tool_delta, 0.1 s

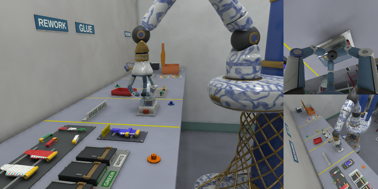R -3 214 826, 0 100 1, 94 0 35, 34, tips 0 -25 132, 22 13 132, -21 12 132. Base. Camera 282, -1 25 97, 100 4 0

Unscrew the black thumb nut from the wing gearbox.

R500500500500500500497t500503500i498499500m502499500
